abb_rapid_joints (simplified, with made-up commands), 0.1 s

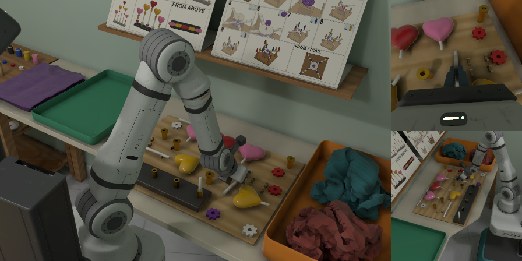R joints 32 22 141 153 25 12, 486 -214 811, 64 -17 -75, -26 -97 0, 9. Torso joints 391. Base. Camera -497 -480 1685, 75 33 -57, 41 -91 2
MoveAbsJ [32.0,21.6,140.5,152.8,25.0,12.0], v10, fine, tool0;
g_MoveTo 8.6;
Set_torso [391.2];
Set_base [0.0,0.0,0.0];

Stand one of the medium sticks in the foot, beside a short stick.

MoveAbsJ [30.1,16.4,140.3,150.9,16.7,12.9], v300, fine, tool0;
g_MoveTo 0.2;
